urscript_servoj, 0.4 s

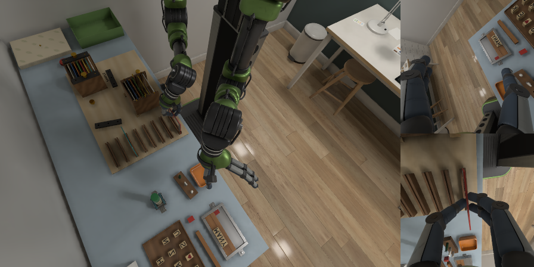R joints -64 1 99 -32 -84 -116, 305 129 111, -8 0 -100, -100 2 8, 0, tips 0 -9 146, 12 8 147, -12 9 147. L joints 38 0 133 0 -110 91, 336 535 319, -18 68 -71, 67 -45 -59, 126, tips 0 75 145, 12 -74 147, -12 -74 147. Torso joints 751. Base. Camera 521 545 917, -30 -30 -91, -83 55 9
servoj([-1.1154, 0.0204, 1.7208, -0.5576, -1.4677, -2.0231]) # right
rq_move(255) # right
set_thumb([0.000, -0.009, 0.146]) # right
set_index([0.012, 0.008, 0.147]) # right
set_middle([-0.012, 0.009, 0.147]) # right
servoj([0.6658, -0.0058, 2.3173, 0.0000, -1.9274, 1.5852]) # left
rq_move(0) # left
set_thumb([0.000, 0.075, 0.145]) # left
set_index([0.012, -0.074, 0.147]) # left
set_middle([-0.012, -0.074, 0.147]) # left
set_torso([0.751])
set_base([0.000, 0.000, 0.0000])

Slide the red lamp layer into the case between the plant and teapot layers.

servoj([-1.1154, 0.0322, 1.8282, -0.5541, -1.5688, -2.0860]) # right
set_thumb([0.000, 0.003, 0.140]) # right
set_index([0.012, 0.000, 0.143]) # right
set_middle([-0.012, 0.002, 0.143]) # right
set_base([0.000, 0.000, 0.0003])
